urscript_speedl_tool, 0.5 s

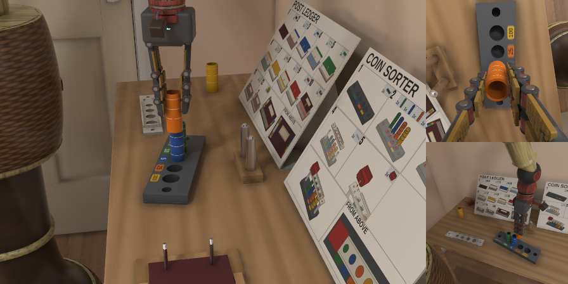R -86 386 1000, 0 100 1, -99 0 11, 29. Base. Camera 1302, -1 43 90, 100 3 0

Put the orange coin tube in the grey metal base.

speedl(in_tool([0.018, 0.001, 0.108, 0.00, 0.00, 0.00]), a=5)
rq_move(215)
set_base([0.000, 0.000, 0.000])
